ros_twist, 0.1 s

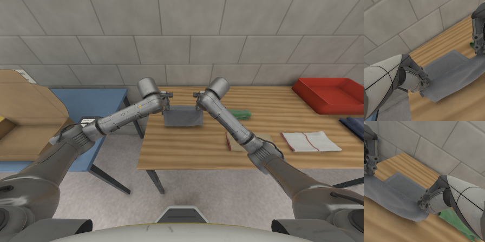R 663 -98 154, -3 14 -99, 100 4 -2, 0, tips 18 47 133, 26 53 135, 4 55 137, -11 51 131. L 664 90 153, -3 -14 -99, -100 4 2, 0, tips 18 -49 134, 25 -56 136, 6 -59 135, -11 -51 131. Base. Head 0 49. Camera 135 0 644, 66 0 -75, 0 -100 0

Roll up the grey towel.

right_twist: {linear: {x: -0.081, y: 0.003, z: -0.089}, angular: {x: 0.00, y: 0.21, z: 0.03}}
right_gripper: {position: 0.000}
right_thumb: {thumb_x: 0.000, thumb_y: 0.000, thumb_z: 0.000}
right_index: {index_x: 0.000, index_y: 0.000, index_z: 0.000}
right_middle: {middle_x: 0.000, middle_y: 0.000, middle_z: 0.000}
right_ring: {ring_x: 0.000, ring_y: 0.000, ring_z: 0.000}
left_twist: {linear: {x: -0.083, y: -0.004, z: -0.087}, angular: {x: 0.04, y: 0.21, z: -0.03}}
left_gripper: {position: 0.000}
left_thumb: {thumb_x: 0.000, thumb_y: 0.000, thumb_z: 0.000}
left_index: {index_x: 0.000, index_y: 0.000, index_z: 0.000}
left_middle: {middle_x: 0.000, middle_y: 0.000, middle_z: 0.000}
left_ring: {ring_x: 0.000, ring_y: 0.000, ring_z: 0.000}
cmd_vel: {linear: {x: 0.000, y: 0.000}, angular: {z: 0.00}}
head: {pan: 0.00, tilt: 0.00}
